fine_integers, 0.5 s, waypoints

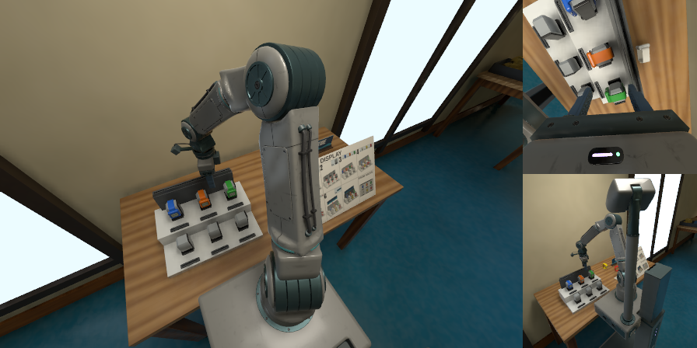R 503 50 238, 0 0 -100, 95 -32 0, 66. Base. Camera -7 113 788, 59 -32 -74, -47 -88 0
50284,5043,23825,25476,18375,-72,6638,0,0,0

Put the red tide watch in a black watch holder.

49992,-8706,20182,29927,9683,-32,7638,-8,0,-2
